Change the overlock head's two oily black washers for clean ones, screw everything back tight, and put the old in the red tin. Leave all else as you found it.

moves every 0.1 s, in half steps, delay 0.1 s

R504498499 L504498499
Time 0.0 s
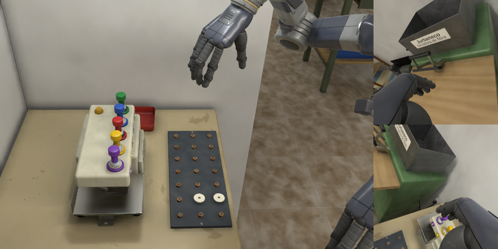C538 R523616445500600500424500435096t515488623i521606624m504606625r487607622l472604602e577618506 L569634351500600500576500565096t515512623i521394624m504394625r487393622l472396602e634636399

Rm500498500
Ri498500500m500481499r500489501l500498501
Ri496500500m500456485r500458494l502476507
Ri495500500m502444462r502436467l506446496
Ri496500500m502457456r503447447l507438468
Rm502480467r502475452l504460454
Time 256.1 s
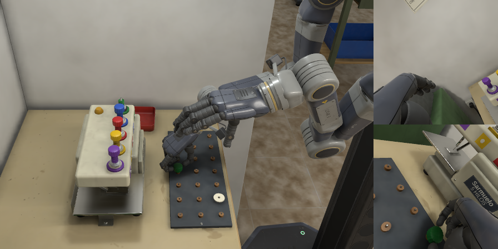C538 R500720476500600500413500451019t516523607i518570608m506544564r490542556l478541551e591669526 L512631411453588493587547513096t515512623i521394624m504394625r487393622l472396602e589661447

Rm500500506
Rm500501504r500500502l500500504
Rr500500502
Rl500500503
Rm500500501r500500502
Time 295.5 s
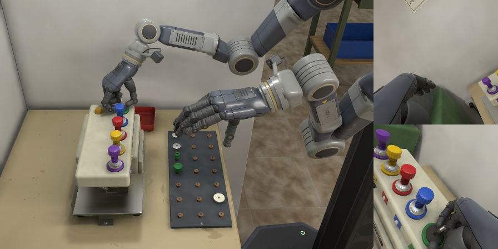C538 R458679494507599488416500446014t517526607i518567608m507543574r490540566l479539560e547652531 L512631411453588493587547513096t515512623i521394624m504394625r487393622l472396602e589661447

Rm500500497l501500497
Rt500504499i500496499m500500497r500500497
Rt501504499i501495499m500500497r500500497l501501497
Rm500500497r500500497
Rm500500497l500500498
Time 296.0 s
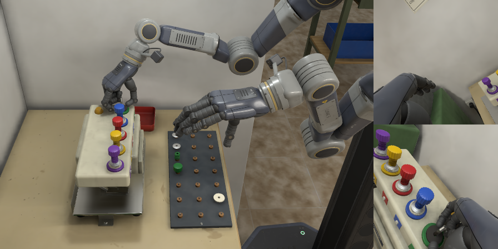C538 R458679494507599488416500446013t517526607i517566608m507543571r490540563l479539557e547652531 L512631411453588493587547513096t515512623i521394624m504394625r487393622l472396602e589661447

R502498498t500504498i501495498m500500497r500500497l500500498
R502490498
R502480500m500500497r500500497l500501498
R502470500
R502466500
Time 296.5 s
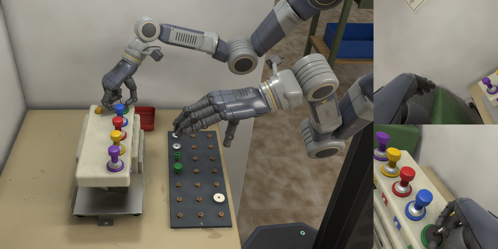C538 R458677494508599488416500446013t517526607i518566608m507543566r491540559l479540553e547652531 L512631411453588493587547513096t515512623i521394624m504394625r487393622l472396602e589661447

R502464500m500501498r499501499l500501498
R502464500
R504466498
R502466500m500501499r500501499l500501499
R503466508
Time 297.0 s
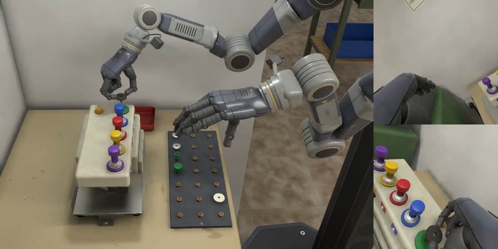C538 R458667494507599488416500446014t518526607i518566608m507544563r490541557l478541551e543649531 L512631411453588493587547513096t515512623i521394624m504394625r487393622l472396602e589661447

R503466520502504500500
R503472540502508500500r500502499
R502482560504512500500
R504490580504516502500
R505498592506520502500e516506533
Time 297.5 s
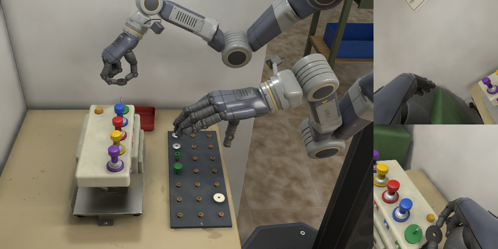C538 R458661503507599490413501451014t518526607i518566608m507545563r490543556l478542550e542647534 L512631411453588493587547513096t515512623i521394624m504394625r487393622l472396602e589661447

R503508596506524502500
R503518592506524502500
R504540580508524501500
R505560566508524503500
R503578548506524504500
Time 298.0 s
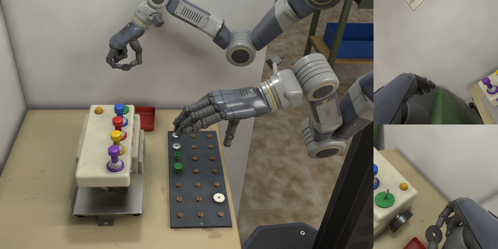C538 R459665528503600494404502471014t518526607i518566608m507545563r490543556l478542550e549651541 L512631411453588493587547513096t515512623i521394624m504394625r487393622l472396602e589661447

R502590532506524502500
R503598518506522502500
R503600508506518504500
R502594502504512502500
R504586498
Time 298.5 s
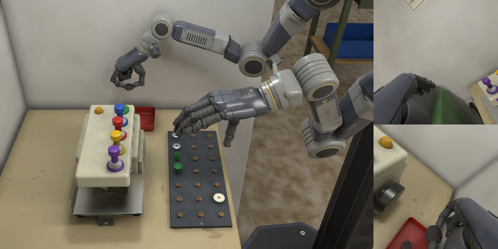C538 R459691537501600499400501492014t518526607i518566608m507545563r490543556l478542550e559659538 L512631411453588493587547513096t515512623i521394624m504394625r487393622l472396602e589661447

R502572498
R502558498
R502538500
R502524500
R502510500
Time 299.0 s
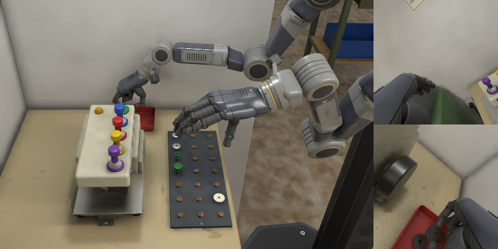C538 R459710537501600500400501494014t518526607i518566608m507545563r490543556l478542550e562660536 L512631411453588493587547513096t515512623i521394624m504394625r487393622l472396602e589661447

hold
hold
R502504500502504502500
R502512500
R502520500500502502500
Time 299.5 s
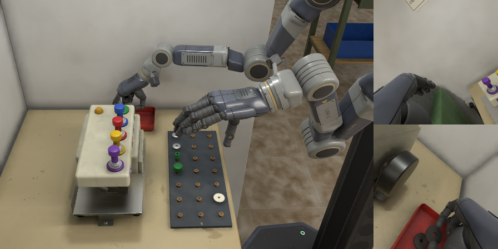C538 R459712538500600500400500495014t518526607i518566608m507545563r490543556l478542550e562661536 L512631411453588493587547513096t515512623i521394624m504394625r487393622l472396602e589661447

R502524500500502502500
R502528500
R502528500
R502524500
R504520498
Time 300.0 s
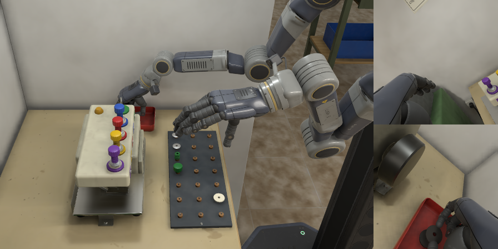C538 R459719538499600501400499497014t518526607i518566608m507545563r490543556l478542550e562661535 L512631411453588493587547513096t515512623i521394624m504394625r487393622l472396602e589661447

R502512498
R502508500t500503499i501496499
Rt500501500i500499500
Rt500499500i500501500
Rt500497500i500502500
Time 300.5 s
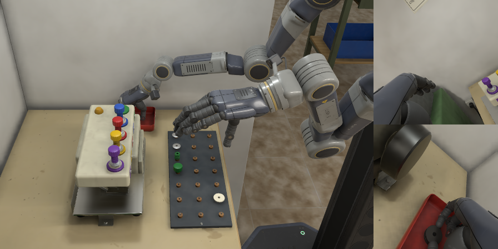C538 R459723538499600501400499497014t517526607i518566608m507545563r490543556l478542550e562661535 L512631411453588493587547513096t515512623i521394624m504394625r487393622l472396602e589661447

Rt500496501i500504500
Rt499495500i499507500m500499504r500498504l500499503
Rm500499506
Ri499503499r500498507l501498506
Rm500500506r500500504l500499503
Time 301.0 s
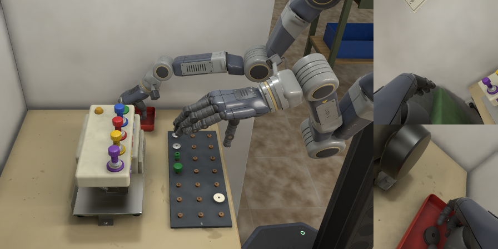C538 R459723538499600501400499497022t517521607i517573608m507544566r490542558l478541553e562661535 L512631411453588493587547513096t515512623i521394624m504394625r487393622l472396602e589661447

R502498498m500500505r500500504
Rm500499505l501499503
Rr500500502
Rr500500502l501499503
hold
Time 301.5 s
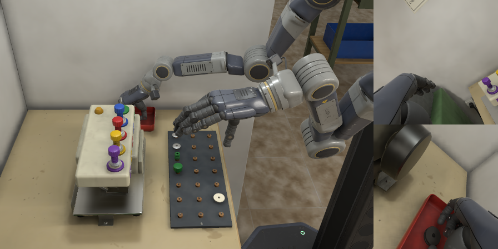C538 R459723538499600501400499497023t516520607i517573607m507543574r490541564l479539558e562661535 L512631411453588493587547513096t515512623i521394624m504394625r487393622l472396602e589661447

Rr500499501l500500501
R502496500r500499501
R502488500
R502478500
R502464500
R506454500
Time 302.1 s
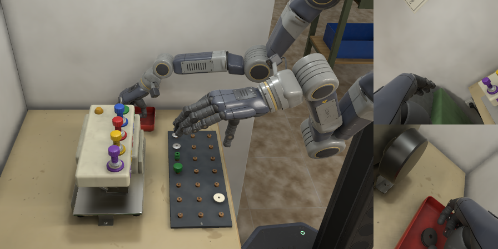C538 R459720538499600501400499497022t516520607i517573607m507543574r490540566l479539559e562661535 L512631411453588493587547513096t515512623i521394624m504394625r487393622l472396602e589661447

R514448499500498500500
R526450500500496498500
R548458503498494498500
R572468503498492500500
R590478504498490500500
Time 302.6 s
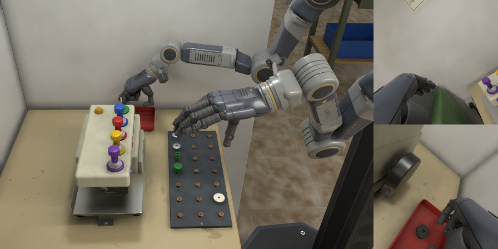C538 R467707538500600500400500493022t516520607i517573607m507543574r490540566l479539559e568663535 L512631411453588493587547513096t515512623i521394624m504394625r487393622l472396602e589661447

R600486501498490498500
R604494493496488498500
R601500479496488498500
R591502457496488496500
R582502440498486496500
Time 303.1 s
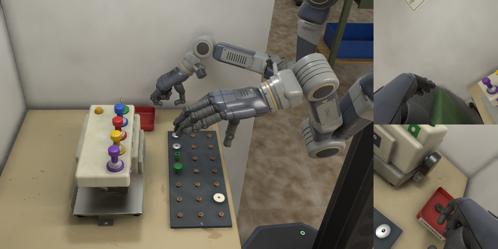C538 R496705534501600497402500482022t516520607i517573607m507543574r490540566l479539559e594669525 L512631411453588493587547513096t515512623i521394624m504394625r487393622l472396602e589661447

R569504425498486498500
R558506414496486498500
R548506408496486498500
R539506405496486498500
R535506403496486498500e528494492
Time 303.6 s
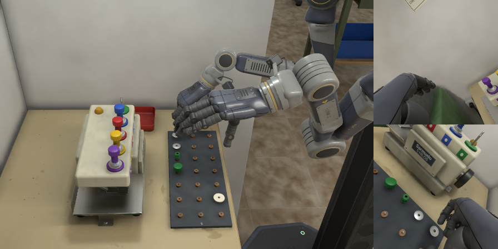C538 R511707510503600494405501469022t516520607i517573607m507543574r490540566l479539559e610667519 L512631411453588493587547513096t515512623i521394624m504394625r487393622l472396602e589661447

R531508402496486498500e522494496
R529506402496486498500e514496505
R531506402496486498500
R531506402496488498500
R531506402496488498500
